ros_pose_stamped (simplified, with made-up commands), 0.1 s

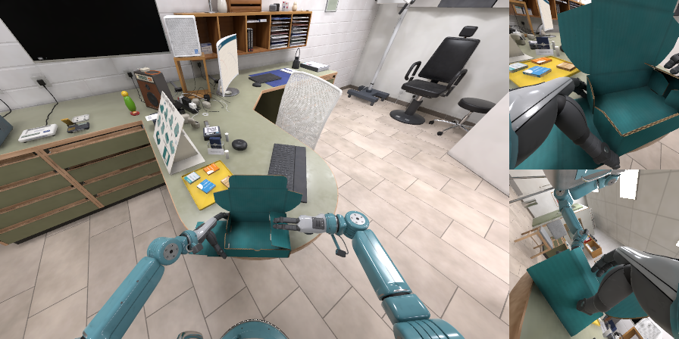R 433 -97 822, 30 72 -63, -20 69 69, 63, tips 14 7 124, 21 85 125, 4 85 125. L 424 99 766, -1 -70 -71, -100 2 0, 96, tips 13 24 116, 21 -122 113, 4 -114 119. Base. Camera 146 1 1376, 72 1 -70, 1 -100 0
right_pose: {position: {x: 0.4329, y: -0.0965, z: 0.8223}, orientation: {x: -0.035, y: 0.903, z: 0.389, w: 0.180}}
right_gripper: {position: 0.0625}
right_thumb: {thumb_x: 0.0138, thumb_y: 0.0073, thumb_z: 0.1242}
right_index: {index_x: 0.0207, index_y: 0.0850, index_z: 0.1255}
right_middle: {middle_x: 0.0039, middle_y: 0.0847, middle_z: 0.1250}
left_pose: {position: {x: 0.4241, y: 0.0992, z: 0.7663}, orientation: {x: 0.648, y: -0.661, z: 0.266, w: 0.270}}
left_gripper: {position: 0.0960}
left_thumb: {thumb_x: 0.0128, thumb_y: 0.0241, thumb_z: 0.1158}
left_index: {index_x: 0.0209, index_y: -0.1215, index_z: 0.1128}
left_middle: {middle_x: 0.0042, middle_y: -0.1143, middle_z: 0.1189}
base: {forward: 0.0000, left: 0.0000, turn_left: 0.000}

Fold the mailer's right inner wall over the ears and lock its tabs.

right_pose: {position: {x: 0.4329, y: -0.0944, z: 0.8216}, orientation: {x: -0.035, y: 0.902, z: 0.391, w: 0.180}}
right_gripper: {position: 0.0463}
right_thumb: {thumb_x: 0.0159, thumb_y: 0.0163, thumb_z: 0.1241}
right_index: {index_x: 0.0209, index_y: 0.0829, index_z: 0.1256}
right_middle: {middle_x: 0.0039, middle_y: 0.0832, middle_z: 0.1250}
left_pose: {position: {x: 0.4236, y: 0.0964, z: 0.7638}, orientation: {x: 0.650, y: -0.659, z: 0.264, w: 0.271}}
left_thumb: {thumb_x: 0.0169, thumb_y: 0.0181, thumb_z: 0.1183}
left_index: {index_x: 0.0209, index_y: -0.1196, index_z: 0.1142}
left_middle: {middle_x: 0.0042, middle_y: -0.1114, middle_z: 0.1204}
base: {forward: -0.0001, left: 0.0000, turn_left: 0.000}
